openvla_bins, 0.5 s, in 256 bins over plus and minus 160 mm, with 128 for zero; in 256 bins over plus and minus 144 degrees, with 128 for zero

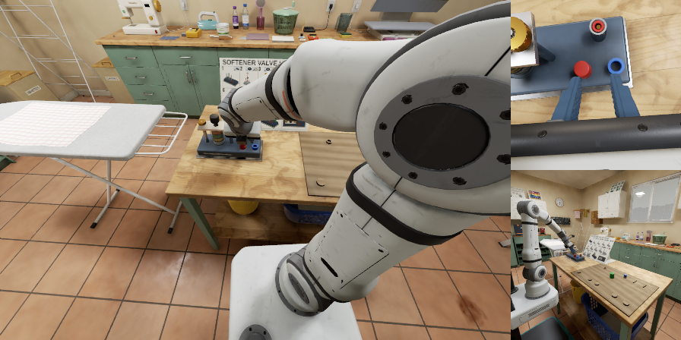R -34 -113 629, 5 16 99, 100 8 -6, 33. Base. Camera 527, 0 -63 -77

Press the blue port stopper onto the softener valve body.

220 119 138 128 136 137 77 128 128 128
